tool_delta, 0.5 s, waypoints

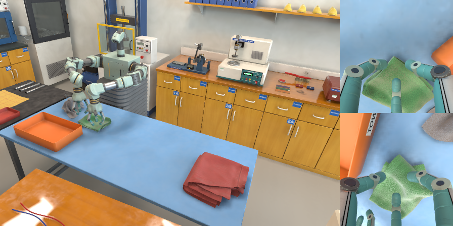R -582 842 1436, 3 99 -11, 47 8 88, 44, tips 0 -30 146, 26 15 147, -26 15 146. L -446 859 1333, -1 100 -1, -67 -2 -74, 37, tips 0 26 147, 23 -13 147, -23 -13 147. Base. Camera 940, 3 50 87, 100 -5 0

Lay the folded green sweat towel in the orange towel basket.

R485489532495506471496t500501501i499499500m502500500 L484493532502500498499t500501500i500500500m499500500 B500500500
